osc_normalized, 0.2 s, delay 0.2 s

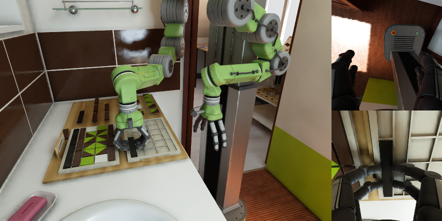R 433 159 22, 0 0 -100, -98 18 0, 18, tips 18 -16 130, 18 17 130, -18 18 130, -18 -16 130. L 126 200 6, 0 0 -100, 0 -100 0, 126, tips 18 74 147, 18 -74 147, -18 -74 147, -18 74 147. Base. Camera 582 801 456, -37 -83 -41, -91 41 -2

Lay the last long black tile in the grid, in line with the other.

[0.003, 0.000, 0.047, 0.000, 0.000, 0.000, 0.52, 0.000, -0.006, 0.007, 0.000, 0.000, 0.000, 0.000, -0.006, 0.000, 0.000, 0.000, 0.000, 0.000, 0.000, 0.000, 0.000, 0.000, 0.000, -1.00, 0.000, 0.000, 0.000, 0.000, 0.000, 0.000, 0.000, 0.000, 0.000, 0.000, 0.000, 0.000, 0.000, 0.000, 0.000]
